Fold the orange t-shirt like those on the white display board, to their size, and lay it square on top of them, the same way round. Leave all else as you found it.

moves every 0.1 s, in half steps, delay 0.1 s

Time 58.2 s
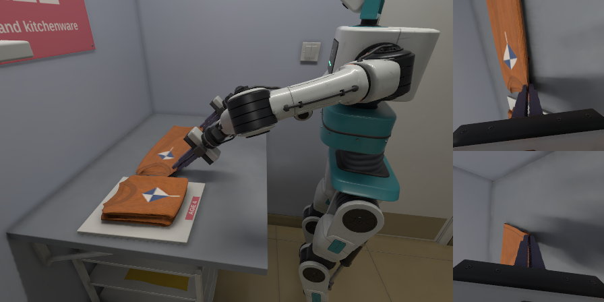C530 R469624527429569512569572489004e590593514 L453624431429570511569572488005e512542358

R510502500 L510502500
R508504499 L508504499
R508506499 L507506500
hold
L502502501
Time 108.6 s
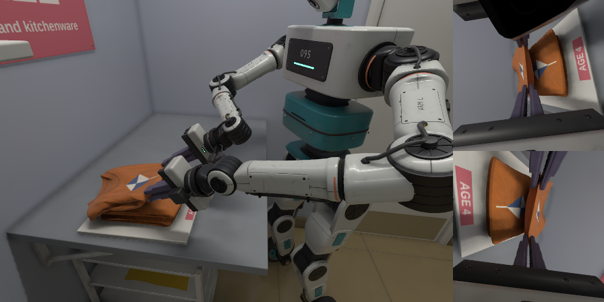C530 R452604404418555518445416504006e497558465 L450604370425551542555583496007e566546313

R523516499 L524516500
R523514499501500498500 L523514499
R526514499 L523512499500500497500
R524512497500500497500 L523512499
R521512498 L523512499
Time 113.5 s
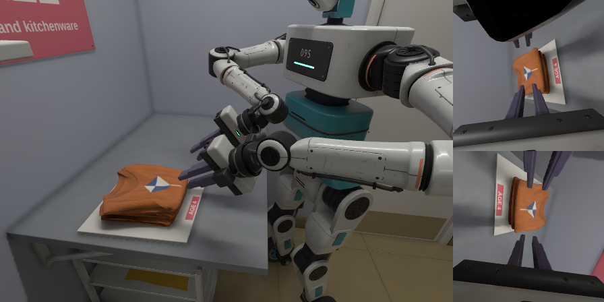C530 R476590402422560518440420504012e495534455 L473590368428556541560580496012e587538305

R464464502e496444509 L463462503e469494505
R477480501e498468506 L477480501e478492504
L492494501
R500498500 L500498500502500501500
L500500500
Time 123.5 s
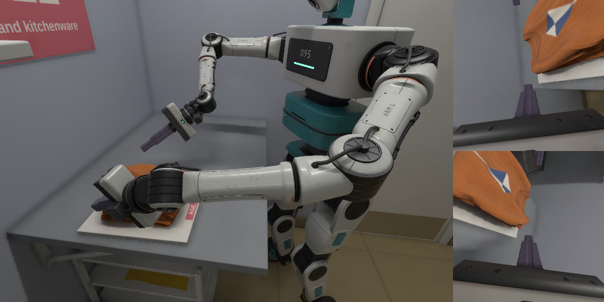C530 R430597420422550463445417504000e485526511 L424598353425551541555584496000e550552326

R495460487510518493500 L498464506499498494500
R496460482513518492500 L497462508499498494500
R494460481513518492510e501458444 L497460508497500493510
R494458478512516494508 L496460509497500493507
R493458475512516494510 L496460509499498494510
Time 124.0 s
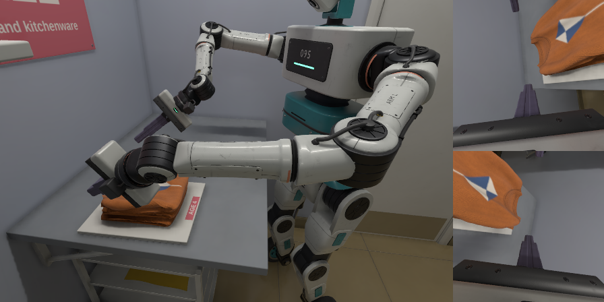C530 R428586416421558481440420504000e484516498 L424587355427556539559580495000e548544324

R494460471512516494500 L496458509499498494500
R495462469512514494514 L496460512497498493514
R493466468512514494500 L496462512497500493500
R492466467511514495510 L496464512499500494503
R493470468509512494500 L496468509499498494500
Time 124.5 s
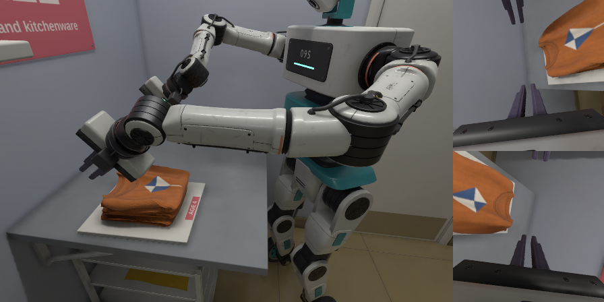C530 R426576408423564499436424504017e487510482 L423577358430561537564577495017e545536325

R495474469508510496503 L496470509498498496503
R494478474507510497500 L496474509
R495482477507508497500 L497478508500500497500
R496490485 L499488504
hold
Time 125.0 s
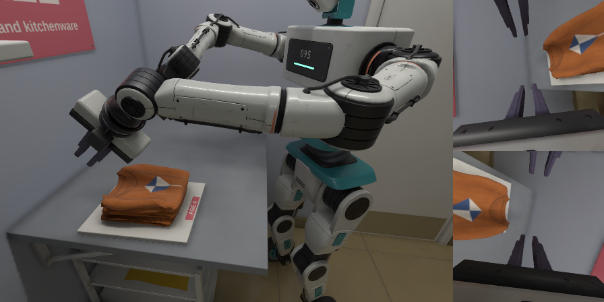C530 R425570401427567511433426504020e491510466 L422570360432564536567574495020e543531327

L499500502
hold
R500500500
R502506504
R504514508498500499496e497496508
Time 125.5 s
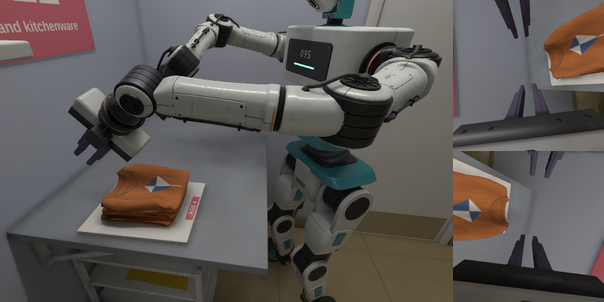C530 R425570401426567510433426504020e492510465 L422569361432564536567574495020e542530327

R506520509498498499500
R507520510497498500494
R509526511497498500500
R507528510497498500497
R507530510498496499500
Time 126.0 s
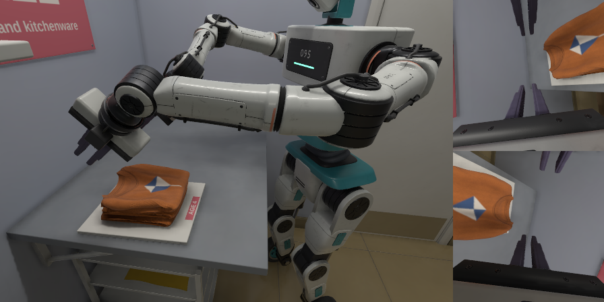C530 R427575403426567508433426505011e490511469 L422570361432564536567574495020e542530327

R509532509497496498500
R509534509496496499500
R509534509497496500497
R509536509498498499500
R507538507497498498494
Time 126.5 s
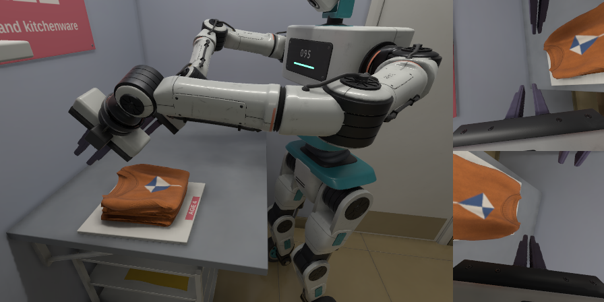C530 R429584406426567504433426504006e488514474 L422569361432564536567574495020e542530327

R507538505496496499500e496510509
R506536502497496500500
R507536500497496500500
R507538500497496498500
R504536501
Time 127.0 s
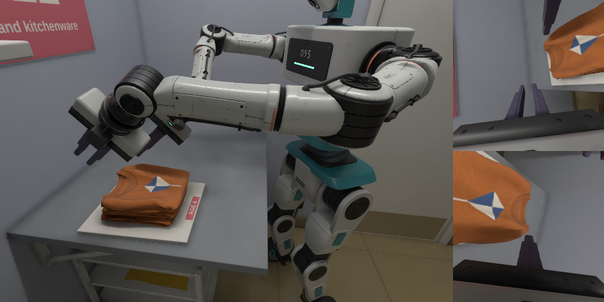C530 R431595407427568499432427505000e487518476 L422569361432564536567574495020e542530327

R506534499498498499500
R505534496498498499500
R502534497
R501530496498500499500
R502528497
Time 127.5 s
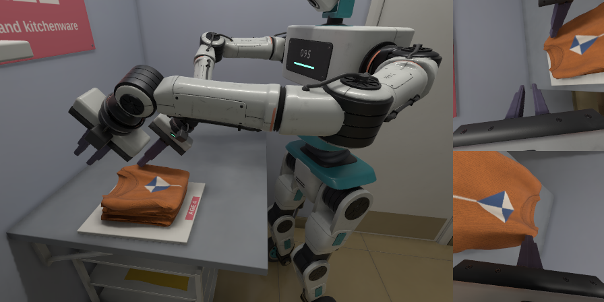C530 R432604406427569497431428505000e486524476 L422569361432564536567574495020e542530327

R500524497
R500520497
R501514498
hold
hold
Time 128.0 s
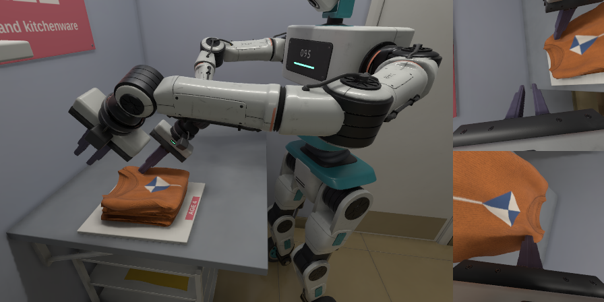C530 R432609406428569497431428505000e487528474 L422569361432564536567574495020e542530327

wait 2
R500488500
R500474500e500478503
R501464498501500498500e500472500
R503460500501502498500e500472503
R502456501
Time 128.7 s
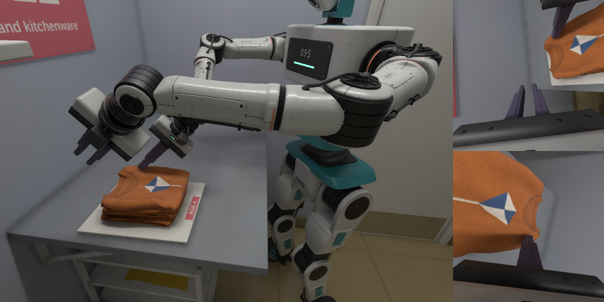C530 R432605405428569497431428505000e486524474 L422569361432564536567574495020e542530327

R500454500502502501510
R498452499504502501507
R497450498504504501509
R493450495504506501500
R492452494504506501508
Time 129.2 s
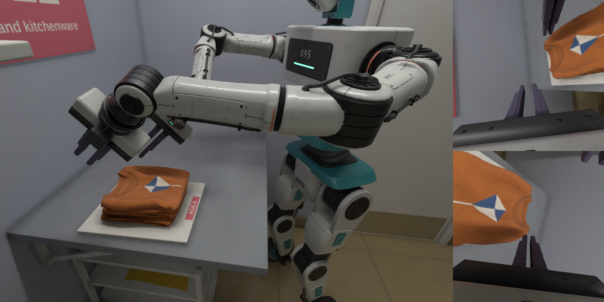C530 R432592405428569500431428505004e487518475 L422569361432564536567574495020e542530327

R489450492505504503500
R486452492505504503503e510476483
R484454491504504501500e511476481
R485458490504504501503
R484462491503504502500
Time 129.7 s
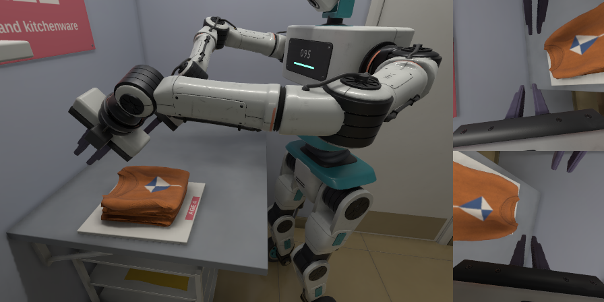C530 R429579403427568506432427505015e489512470 L422569361432564536567574495020e542530327

R484468491503504502500
R484470491
R489476492502502501500
R493486495
R498496499500500500503
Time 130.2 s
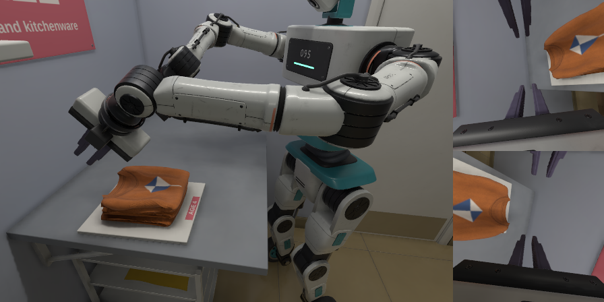C530 R425570401427567510433426505018e492510465 L422570361432564536567574495020e542530327

hold
R500500500
hold
hold
hold
R513500509500500500508 L513500495498498499509
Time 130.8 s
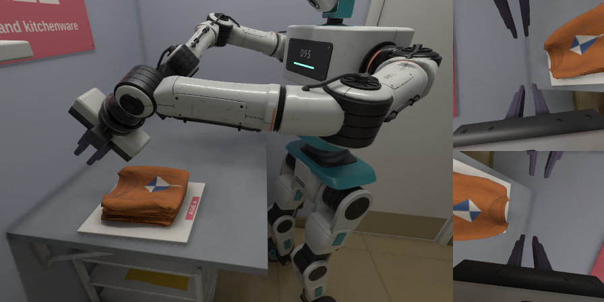C530 R425569401427567511433426505021e492510465 L422569361432564536567574495020e542530327

R529498518498500499521 L529500491498498499522
R540496524500500497500 L539496486500500497500
R546498525500498497515e495478531 L542496486500500497536
R549498530498498496500e496472536 L546498484498498496500
R554498534499500494517e495480538 L552498483498498496517
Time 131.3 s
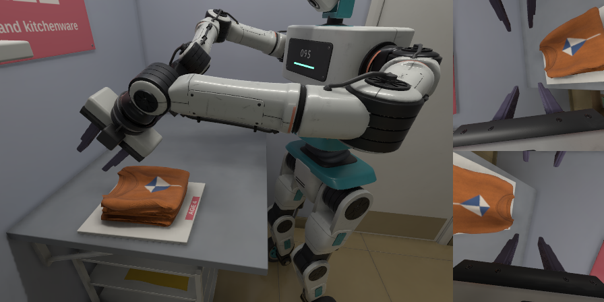C530 R433569405427568509432427505057e490506472 L429569358432565535568573495057e549529321

R558496536499500494500e496482536 L556496481499500494500
R560498536499500494517 L557498479499500494516
R560496536499500494500 L556496481
R560496536499498494515 L556496481498498496516
R559496535 L556496481499498494500
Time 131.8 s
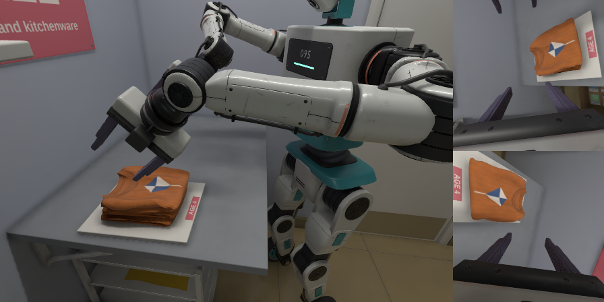C530 R448568415430571507429430505091e489501482 L444568353434568533570571495090e561527312

R556498535500500497513 L553498481499500494513
R551498532499500494500 L547498482498500496500
R546498528499500494509e504484522 L543498484498500496509
R541498525 L538498488
R533498519500500497500 L531498490500500497500
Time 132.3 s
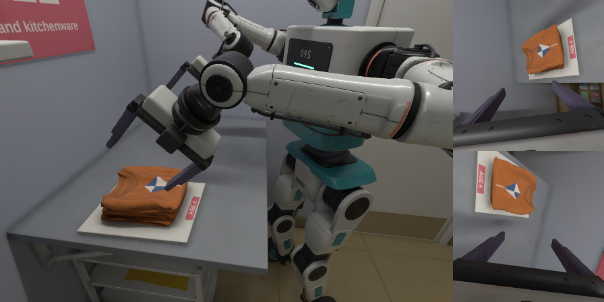C530 R463567424432574505427432505128e489498490 L458567348436571531573568494128e573526307

R519500511 L517500493
hold
hold
hold
hold
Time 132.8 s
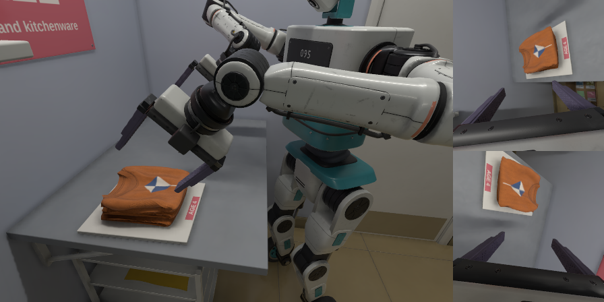C530 R468567426433574505426433506128e490497492 L462567346437572531574567494128e577526306

hold
hold
hold
hold
hold
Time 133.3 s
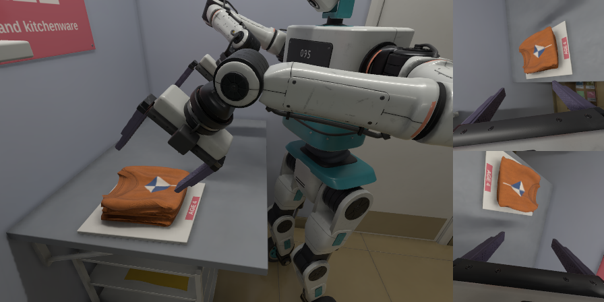C530 R468567426433574505426433505128e490497492 L462567346437572531574567494128e577526306

hold
hold
hold
hold
hold
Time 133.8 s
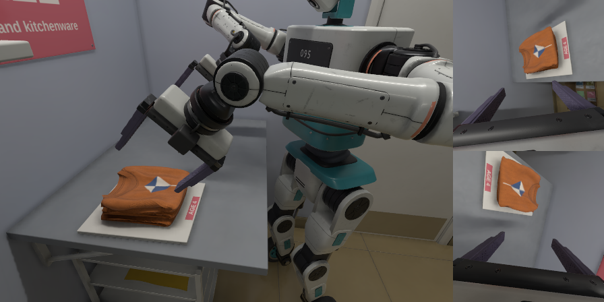C530 R468567426433574505426433505128e490497492 L462567346437572531574567494128e577526306

done
